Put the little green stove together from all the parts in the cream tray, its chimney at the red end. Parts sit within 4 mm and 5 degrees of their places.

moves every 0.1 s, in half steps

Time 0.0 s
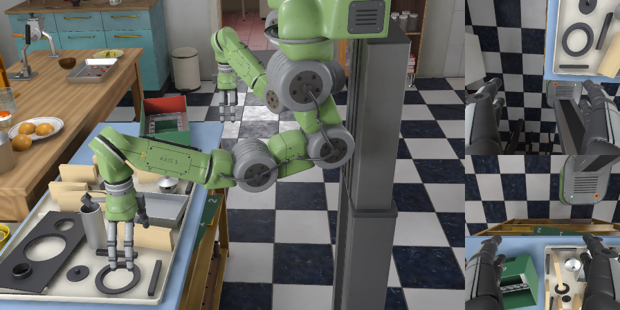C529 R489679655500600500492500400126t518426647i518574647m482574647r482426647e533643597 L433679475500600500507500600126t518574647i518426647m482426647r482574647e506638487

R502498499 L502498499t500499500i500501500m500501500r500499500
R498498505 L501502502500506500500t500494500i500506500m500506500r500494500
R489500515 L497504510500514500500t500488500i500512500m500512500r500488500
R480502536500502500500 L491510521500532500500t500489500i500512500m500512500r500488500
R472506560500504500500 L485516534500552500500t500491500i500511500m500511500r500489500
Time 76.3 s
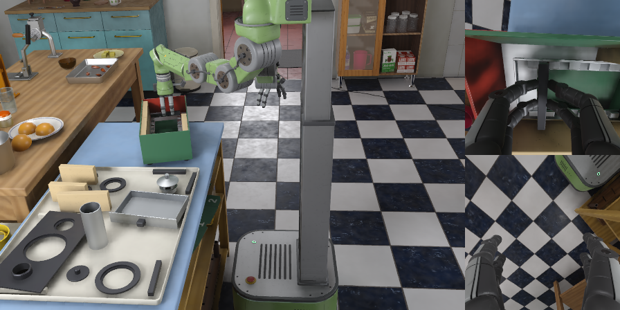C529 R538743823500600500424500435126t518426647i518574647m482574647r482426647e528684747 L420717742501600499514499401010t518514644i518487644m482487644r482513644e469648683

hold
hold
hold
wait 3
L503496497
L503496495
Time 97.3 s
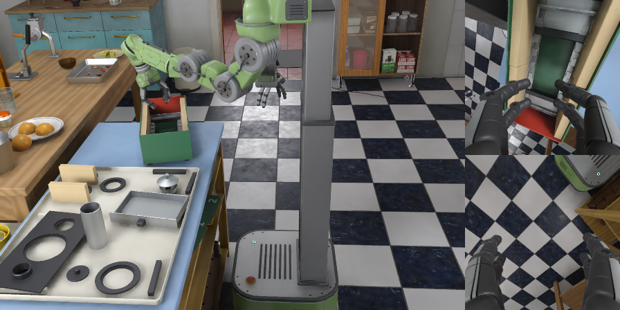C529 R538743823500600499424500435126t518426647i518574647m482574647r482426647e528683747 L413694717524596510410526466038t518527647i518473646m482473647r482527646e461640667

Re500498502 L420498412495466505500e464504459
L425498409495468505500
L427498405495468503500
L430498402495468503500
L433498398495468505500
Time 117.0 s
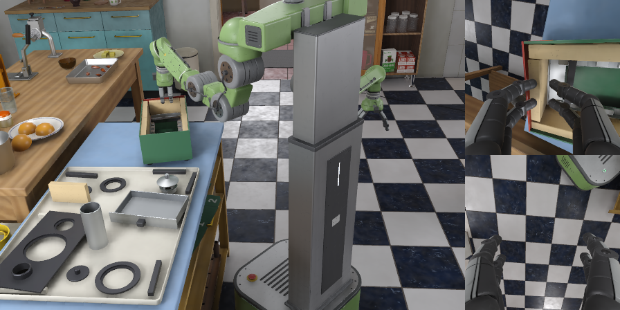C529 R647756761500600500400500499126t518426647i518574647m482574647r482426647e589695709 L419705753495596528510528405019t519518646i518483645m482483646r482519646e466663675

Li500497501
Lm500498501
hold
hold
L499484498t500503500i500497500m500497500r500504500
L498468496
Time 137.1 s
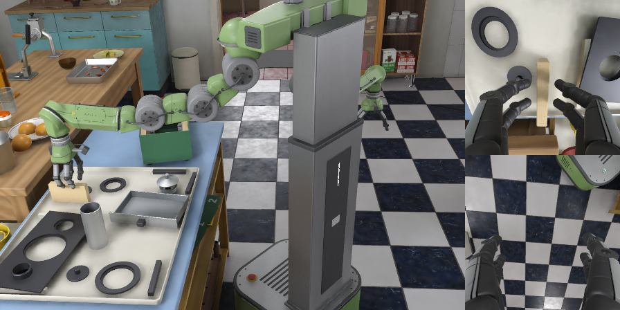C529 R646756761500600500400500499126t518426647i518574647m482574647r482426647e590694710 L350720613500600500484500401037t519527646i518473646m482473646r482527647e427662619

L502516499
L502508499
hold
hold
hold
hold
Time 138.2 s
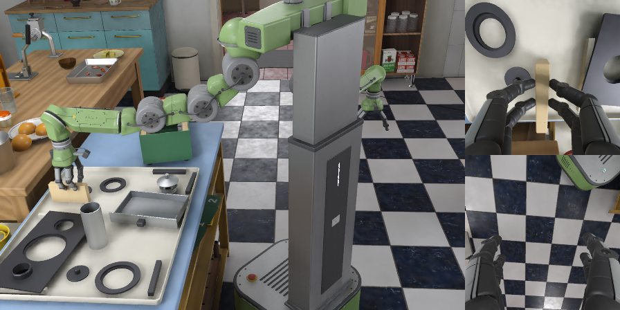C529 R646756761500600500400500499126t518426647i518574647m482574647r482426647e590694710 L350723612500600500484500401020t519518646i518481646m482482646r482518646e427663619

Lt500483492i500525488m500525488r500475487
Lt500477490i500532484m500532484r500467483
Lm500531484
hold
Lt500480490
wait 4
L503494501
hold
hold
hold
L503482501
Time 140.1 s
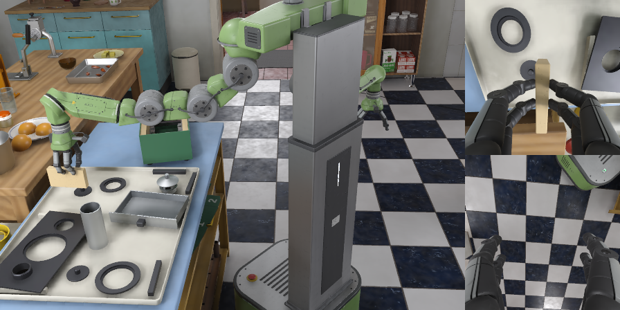C529 R646756760500600500400500499126t518426647i518574647m482574647r482426647e590694710 L348710622497600499483498401015t519515645i518484645m482484645r482515645e426658624

L495452624496508509500
L499458629497508508500
L505462631497508508500
L511464630497508508500
L520464629499508507500
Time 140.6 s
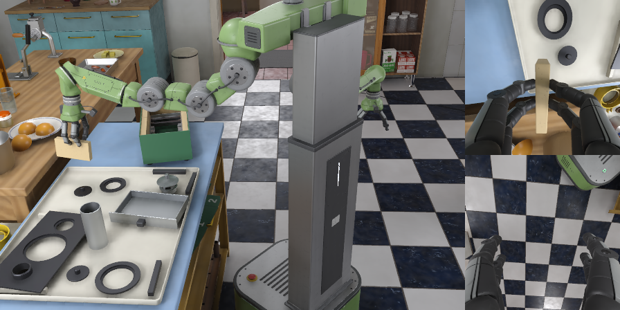C529 R646756761500600500400500499126t518426647i518574647m482574647r482426647e590694710 L348700656490599495476493403015t519515645i518484645m482484645r482515645e428654642

L526464628499508507500
L534464627499508507500e519486567
L540466626498506505500e521486566
L548466624500506504500e524482564
L554464621499508503500e526476563
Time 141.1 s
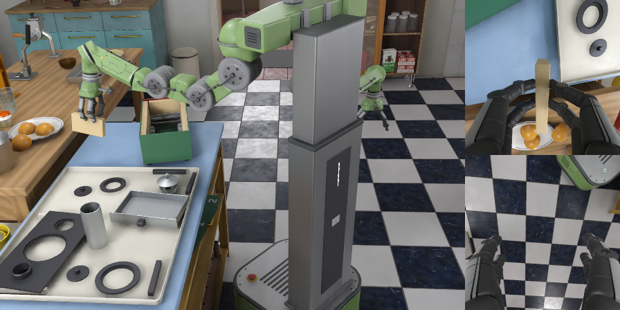C529 R646756761500600500400500499126t518426647i518574647m482574647r482426647e589694709 L356692689485599495471490405015t519515645i518484645m482484645r482515645e433649659

L561464617499508503500
L568466614499508503500
L574466608498508501500
L579464605498508501500
L585464598497506499500
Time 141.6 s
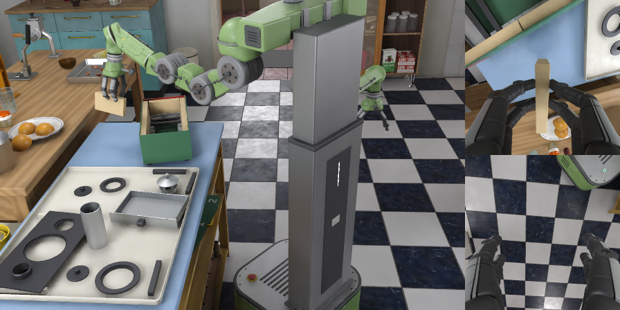C529 R646756761500600500400500499126t518426647i518574647m482574647r482426647e590694709 L373684718483598494464488407015t519515645i518484645m482484645r482515645e442642674

L590466595497506499500
L596466590496508497500
L600466581495508498500e546468550
L604466574495506498500e548474549
L609468572495506498500e552478548
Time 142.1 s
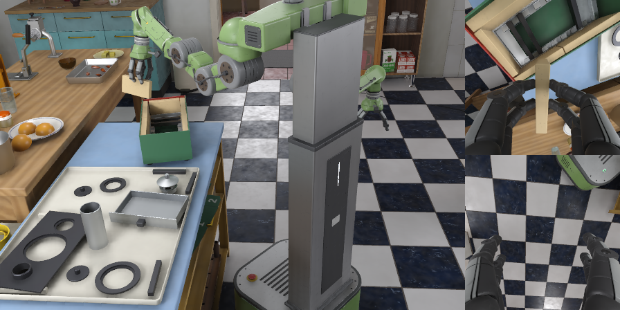C529 R647756761500600499400500499126t518426647i518574647m482574647r482426647e590694709 L398676741483598490459484410015t519515645i518484645m482484645r482515645e454634688

L612474564494508497500
L612484555492508497500e554480539
L613494548492506497500e555486537
Re500506500 L612504541492506497500e553494533
L609512536492506497500e554498531
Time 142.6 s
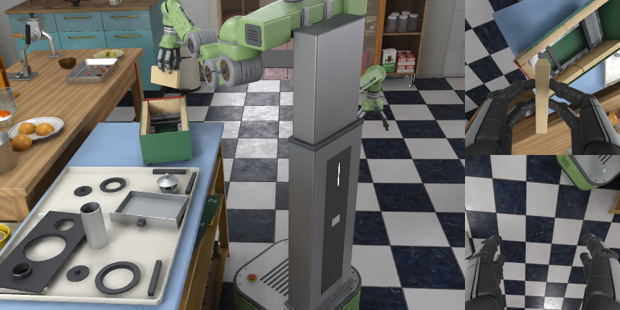C529 R647756761500600500400500499126t518426647i518574647m482574647r482426647e589694709 L427673756484598484453479414015t519515645i518484645m482484645r482515645e468629697

L607522528490506498500
L601524522491506500500
L591532516493504499500
L575528511495504498500e537514515
Re501502502 L552522505495502498500e525520514
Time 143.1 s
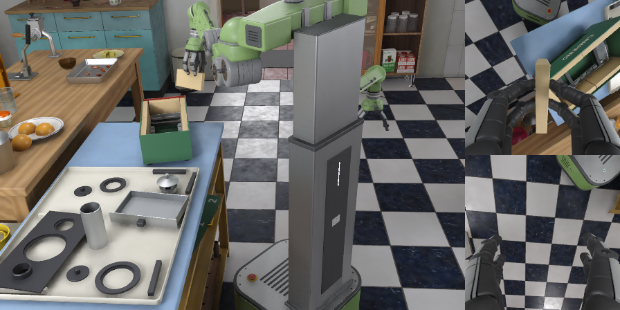C529 R647756761500600500400500499126t518426647i518574647m482574647r482426647e589694709 L451681763484596478449473418015t519515645i518484645m482484645r482515645e481631702

L530512500e515512508
L514504497
hold
hold
hold
hold
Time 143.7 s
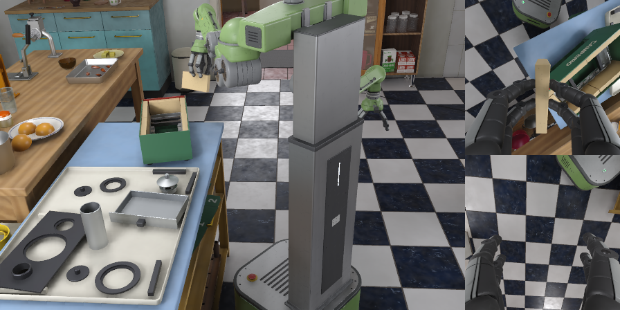C529 R647756761500600500400500499126t518426647i518574647m482574647r482426647e589694709 L456683763485596476449472419015t519515645i518484645m482484645r482515645e483633703

hold
L499498494
L498498492
hold
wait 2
B500500501
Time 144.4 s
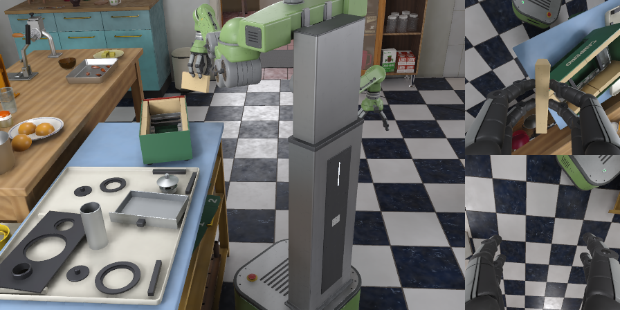C529 R647756761500600500400500499126t518426647i518574647m482574647r482426647e589694709 L455683763485596476449472419015t519515645i518484645m482484645r482515645e483633703

B499498508
B496496520
B494493534
B491490545
B490487555
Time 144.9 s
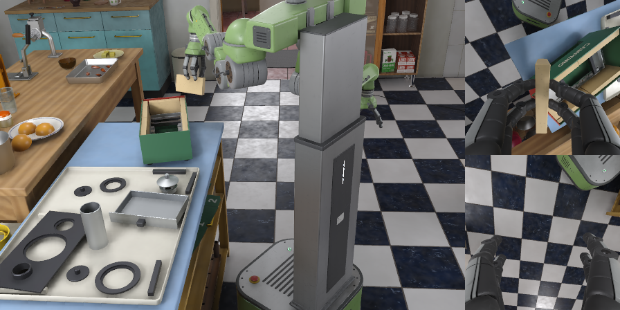C529 R640756769500600500400500491126t518426647i518574647m482574647r482426647e587694713 L449683755487596475456472415015t519515645i518484645m482484645r482515645e482633697

B488486565
B487484573
B486483577
B486482580
B486482581
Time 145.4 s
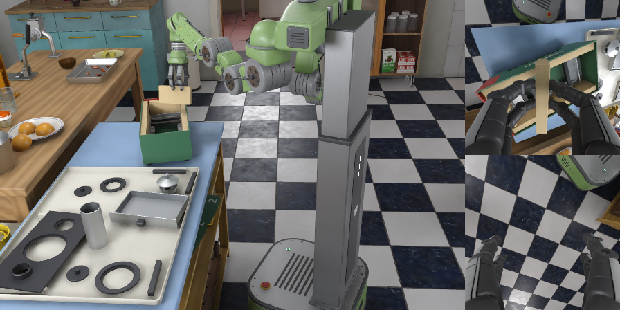C529 R615756789500600499406500466126t518426647i518574647m482574647r482426647e579694722 L435683726494596472479472406015t519515645i518484645m482484645r482515645e481633679

B487483579
B487484576
B488485570
B489486562
B491489551
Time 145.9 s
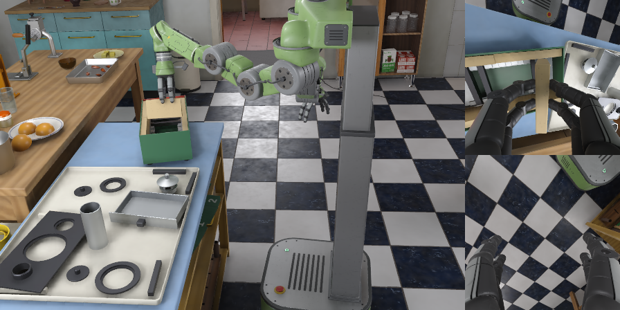C529 R586756803500600499418500442126t518426647i518574647m482574647r482426647e569694728 L428683695501596472504472404015t519515645i518484645m482484645r482515645e485633662

B492491541
B494494528
B497497516
hold
hold
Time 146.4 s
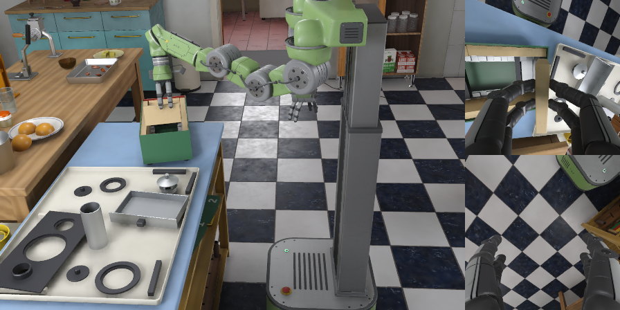C529 R576756806500600499424500435126t518426647i518574647m482574647r482426647e565694729 L428683684504596472513472405015t519515645i518484645m482484645r482515645e487633656

hold
hold
hold
L506502501
L506512501
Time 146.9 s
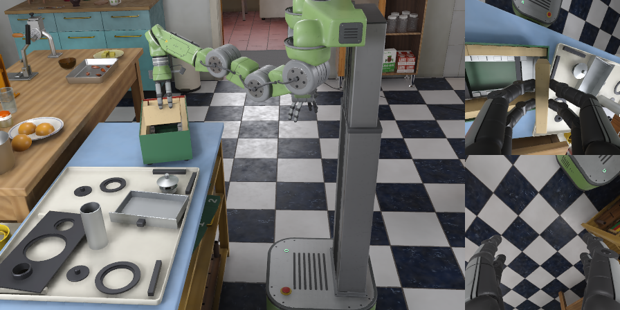C529 R576756806500600499424500435126t518426647i518574647m482574647r482426647e565694729 L428684684503596472513472405015t519515645i518484645m482484645r482515645e487633656

L506518501500502502500
L504518501
L504512499
hold
hold
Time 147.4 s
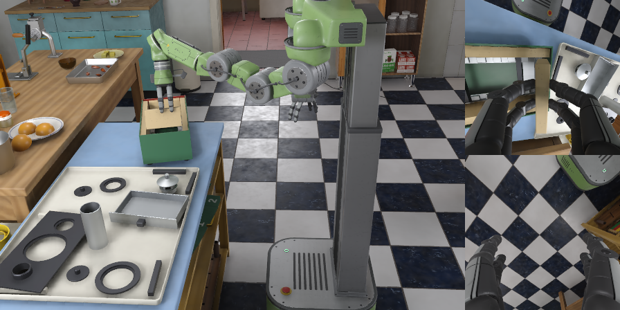C529 R576756806500600499424500435126t518426647i518574647m482574647r482426647e565694729 L428688685503596472512472405015t519515645i518484645m482484645r482515645e488637656

L503498497
hold
hold
hold
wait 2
L503508497
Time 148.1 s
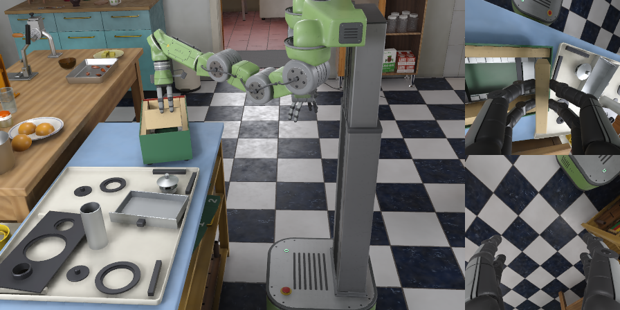C529 R576756806500600499424500435126t518426647i518574647m482574647r482426647e565694729 L428688685503596472512472405015t519515645i518484645m482484645r482515645e488637656

L501520494500500502500
L502536490
L503542488
L505548487
L505544489
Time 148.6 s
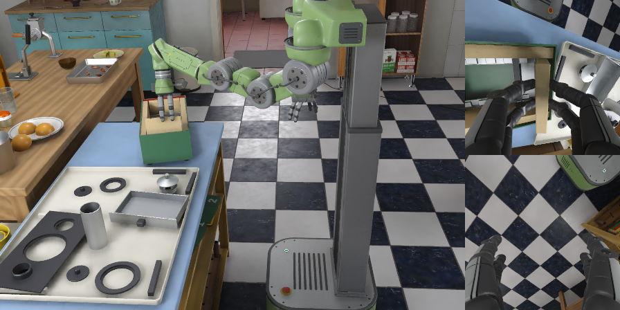C529 R576756806500600499424500435126t518426647i518574647m482574647r482426647e565694729 L428698683502596472512471405015t519515645i518484645m482484645r482515645e489646655

L505538489
L504530491
L504524493
L501520494
L501514496
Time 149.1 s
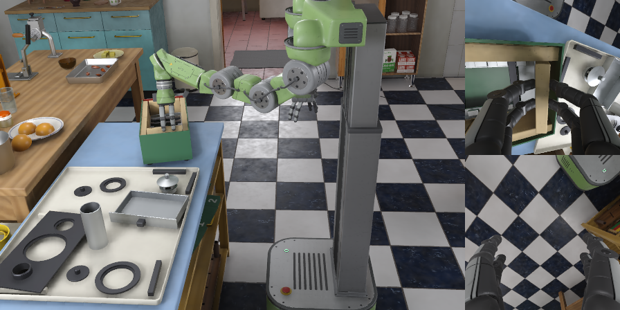C529 R576756806500600499424500435126t518426647i518574647m482574647r482426647e565694729 L428706682502596472512472405015t519515645i518484645m482484645r482515645e489652654

L502508498
L502502498
L502498498
hold
hold
L502498498t500484493i500523490m500524489r500476489
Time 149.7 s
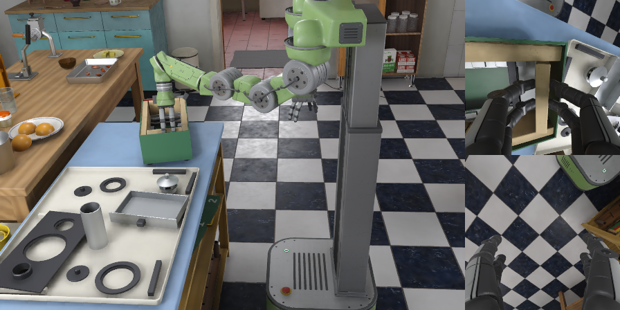C529 R576756806500600499424500435126t518426647i518574647m482574647r482426647e565694729 L428708682502596472512471405015t519515645i518484645m482484645r482515645e489653654

Lt500495498i500508497m500509497r500491497
Lt500501500i500499500m500499500r500501500
Lt500501500i500499500m500499500r500501500
L503494497t500501500
L503492497
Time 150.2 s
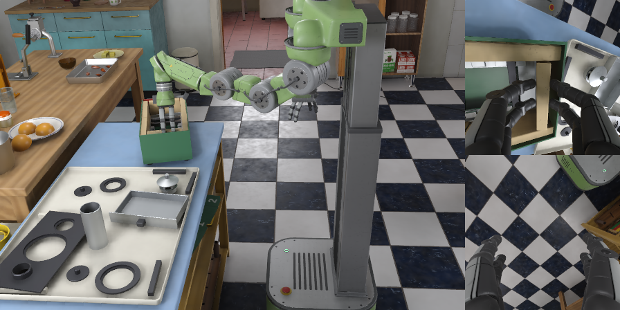C529 R576756805500600500424500435126t518426647i518574647m482574647r482426647e565694729 L428707681502596471512471405020t519518646i518482645m482482646r482518646e489653654

L504488499
L504484501t500498499r500498499
L502484500i500501500r500497499
L503488497t500499500i500500501m500499500r500501500
L503492497t500502501i500499501r500502501
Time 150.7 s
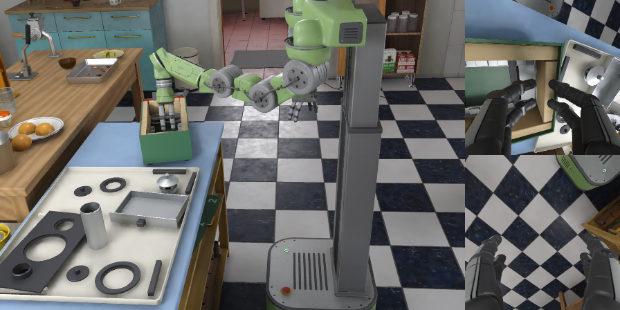C529 R576756806500600499424500435126t518426647i518574647m482574647r482426647e565694729 L428704682502596472512471405018t519517645i518482646m482482646r482517646e489651654

L503496497t500503501i500498501m500498501r500503501
hold
Lr500502500
Li500499500
L503496497t500503500i500496500m500497500r500503500
L503484497t500509500i500491500m500491500r500509500
L500470492t500514500i500486500m500486500r500514500
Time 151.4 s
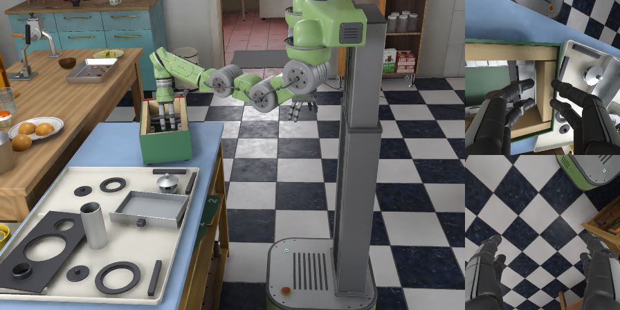C529 R576756806500600499424500435126t518426647i518574647m482574647r482426647e565694729 L428703682502596471512471405029t519523646i518478647m482478647r482522646e489651654

L491454475505502497500
L481448455508504492500
L468464425511506488500r500503500
L460484403513506487500
L462508393516508485500
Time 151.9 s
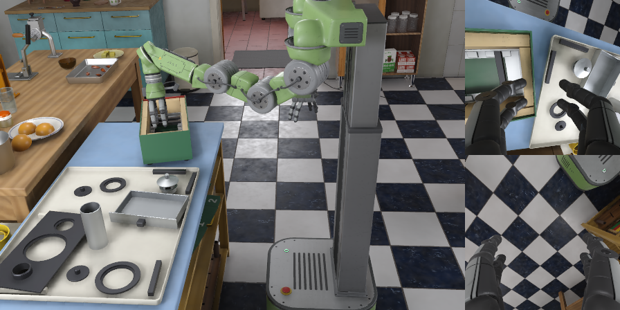C529 R576756806500600499424500435126t518426647i518574647m482574647r482426647e565694729 L422695668508597478507478403051t519534646i518466647m482466647r482534646e484644645

L466516396517508487500
L472522397517508489500
L476522398516506491500
L480524397518506494500
L484524398518508494500
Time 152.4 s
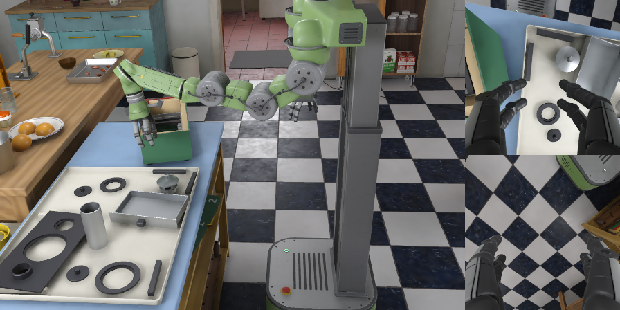C529 R576756806500600499424500435126t518426647i518574647m482574647r482426647e565694729 L414700643516598493499493400052t519534646i518466647m482466647r482534646e478648627

L488526397517508496500
L490526397519508498500
L494526398519508498500
L498526397518508500500
L503524396520506502500
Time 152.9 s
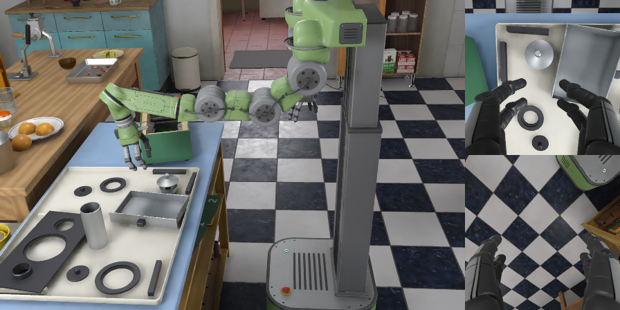C529 R576756805500600499424500435126t518426647i518574647m482574647r482426647e565694730 L412707617519598508492510401052t519534646i518466647m482466647r482534646e477654610

L507526397520506502500
L511524398520506504500
L514524399517508506500
L518526400519508506500
L520524400519506508500
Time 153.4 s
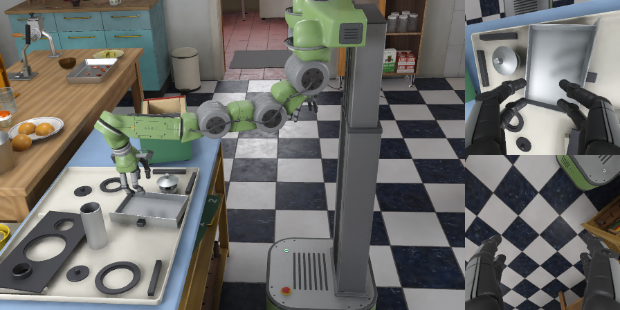C529 R576756805500600500424500435126t518426647i518574647m482574647r482426647e565694730 L414714591516596524485527405052t519534646i518466647m482466647r482534646e479659592

L524524403516506510500
L526524410516506510500
L523520425512504509500
L518514447508502508500
L513506470505502505500
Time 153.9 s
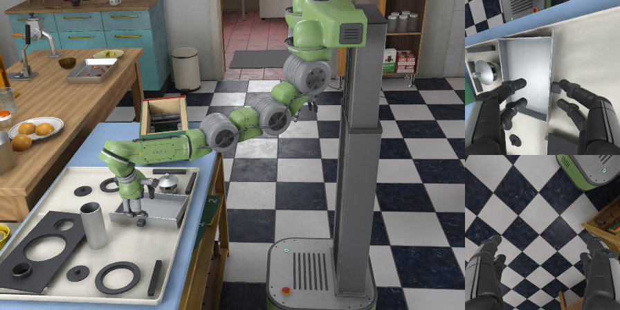C529 R576756805500600500424500435126t518426647i518574647m482574647r482426647e565694730 L419719570510593536478537410052t519534646i518466647m482466647r482534646e483663579

L509502488
L503500497
hold
L502498500
hold
hold
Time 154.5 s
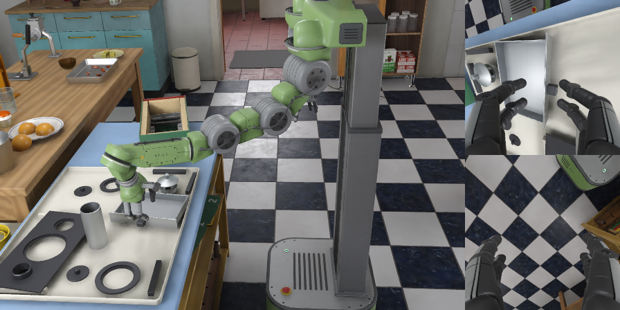C529 R576756805500600500424500435126t518426647i518574647m482574647r482426647e565694730 L420720569510592537478538410052t519534646i518466647m482466647r482534646e484663578

hold
hold
hold
L502498502
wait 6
L502510500500500502500
L502524500
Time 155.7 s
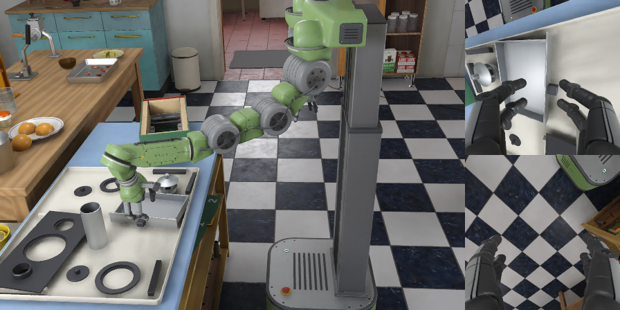C529 R576756805500600500424500435126t518426647i518574647m482574647r482426647e565694730 L420721569509593537477538410052t519534646i518466647m482466647r482534646e484664578

L502536500
L500540498
L502542498
L502538498500500502500
L500524500
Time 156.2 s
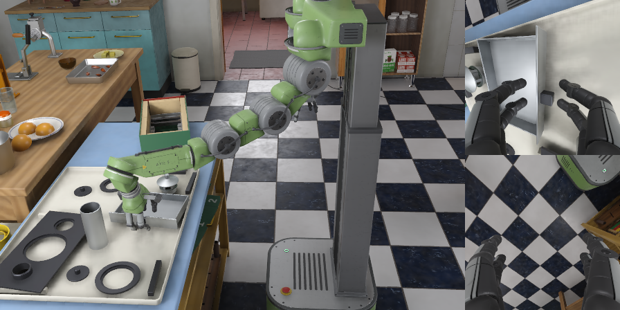C529 R576756805500600500424500435126t518426647i518574647m482574647r482426647e565694730 L420731569509593537477538410052t519534646i518466647m482466647r482534646e484668578

L502512500
hold
hold
hold
Lt500496500i500505500m500505500r500495500
hold
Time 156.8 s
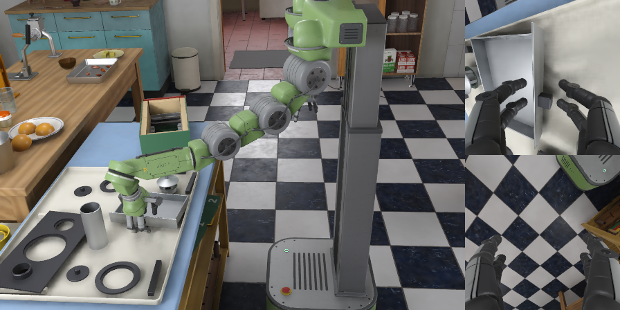C529 R576756805500600500424500435126t518426647i518574647m482574647r482426647e565694730 L420733569509593537477538410048t519532646i518468647m482468647r482532646e484669578

Lt500496500i500505500m500505500
Lt500496500i500505500m500505500r500495500
Lt500496500i500505500m500506500r500495500
Lt500496500i500505500r500495500
Lt500496500i500505500m500506500r500495500
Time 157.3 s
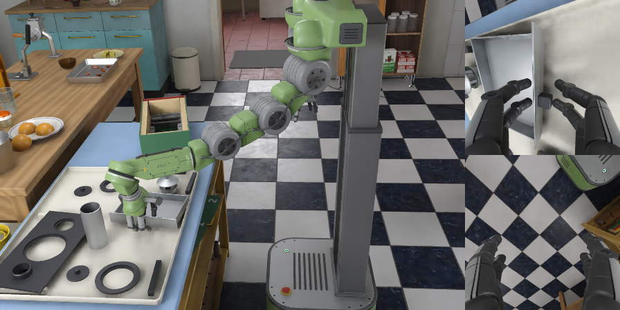C529 R576756805500600500424500435126t518426647i518574647m482574647r482426647e565694730 L420733569509593537477538410035t519526646i518475647m482475647r482525646e484669578

Lt500496500i500505500m500506500r500495500
Lt500496500i500505500m500506500r500495500
Lt500496500i500505500m500506500r500501500
Lt500496501i500501500m500501500r500501500
Lt500496501
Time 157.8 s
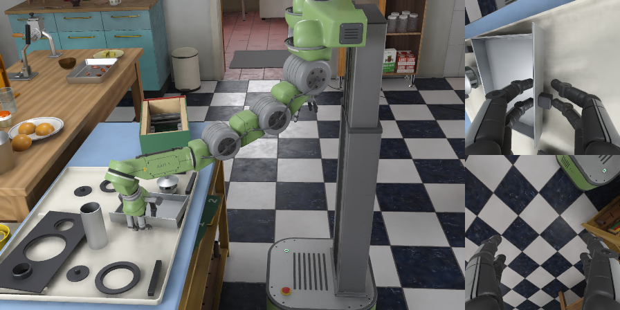C529 R576756805500600500424500435126t518426647i518574647m482574647r482426647e565694730 L420733569509593537477538410024t519520647i518479647m482480647r482525647e484669578

Lt500495500i500499500
Lt500494500
Lt500494500
Lt500495500
Lt500494500
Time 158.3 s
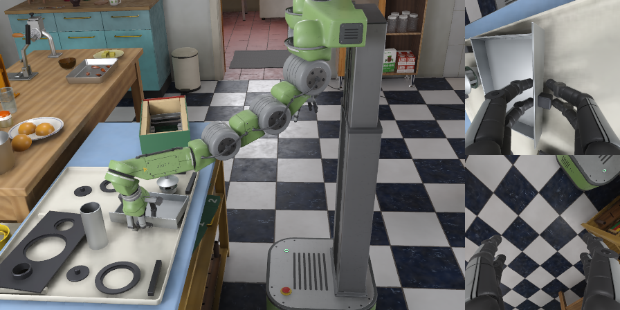C529 R576756805500600500424500435126t518426647i518574647m482574647r482426647e565694730 L420733569509593537477538410017t519512647i518479647m482479647r482525647e484669578

Lt500494500
Lt500494500
Lt500499499i500502499m500503499r500498499
Lt500494496i500512496m500513495r500488496
Lt500486492i500525490m500526489r500475491
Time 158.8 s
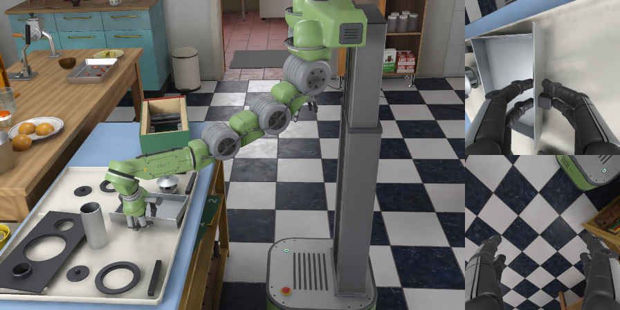C529 R576756805500600500424500435126t518426647i518574647m482574647r482426647e565694730 L420733569509593537477538410006t519504645i518482646m482482646r482524646e484669578

Lt500478487i500535482m500536481r500463483
Lt500482489i500534481m500536480r500461481
Lt500487491i500533481m500535480r500460480
hold
hold
Lr500461481
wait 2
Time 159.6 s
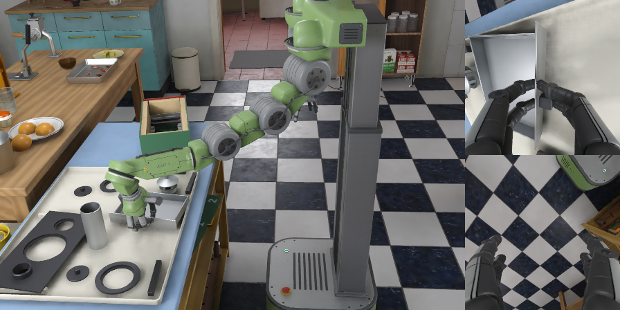C529 R576756805500600500424500435126t518426647i518574647m482574647r482426647e565694730 L419733569508593536477537410000t519497641i518485645m482485646r482524646e484669578

L504484501
L502468500
L502436502
L503408507502498498500
L498386520502494498500
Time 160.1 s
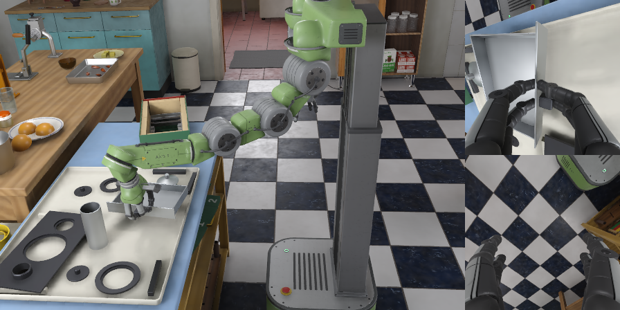C529 R575756805500600500424500435126t518426647i518574647m482574647r482426647e565694730 L419719570508593536479537409000t519497641i518485645m482484646r482524646e485665578

L493376539502486498500
L486388571502476498500
L482408600505468497500
L485438624505460495500
L488460637505456495500
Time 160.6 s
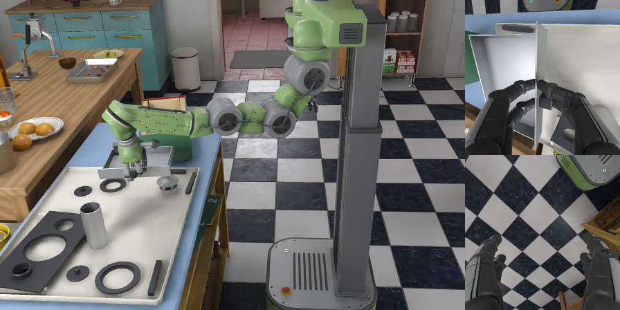C529 R576756805500600500424500435126t518426647i518574647m482574647r482426647e565694729 L415697592500593537504537407000t519497641i518485645m482485646r482524646e487653588

L499480643505454497500
L507486643507452497500
L518490641507452497500
Re500498500 L526488639507452497500e550536562
L537490637506452499500t500488492m500535479r500460480e561536559
